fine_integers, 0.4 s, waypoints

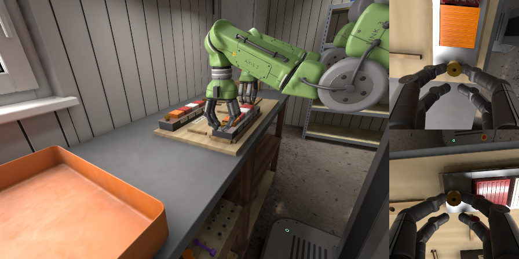R 403 -147 927, 0 0 -100, 6 100 0, 21, tips 19 -18 147, 18 18 147, -18 15 146, -18 -17 146. L 387 163 926, 0 0 -100, -100 -5 0, 20, tips 19 18 147, 18 -18 147, -18 -13 145, -18 14 145. Base. Camera 156 652 1152, 52 -75 -40, -83 -55 -6
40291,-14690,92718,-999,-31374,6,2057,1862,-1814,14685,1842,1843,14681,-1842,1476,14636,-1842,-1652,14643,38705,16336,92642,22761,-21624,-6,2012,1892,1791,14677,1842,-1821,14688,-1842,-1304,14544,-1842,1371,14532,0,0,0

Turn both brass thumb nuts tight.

39810,-15848,92759,-11892,-29084,33,343,1862,-214,13985,1842,-457,13681,-1842,-475,13816,-1842,313,13855,39895,15967,92662,13806,-28177,-43,313,1792,91,13976,1842,634,13673,-1842,296,13744,-1842,-329,13732,0,6,2
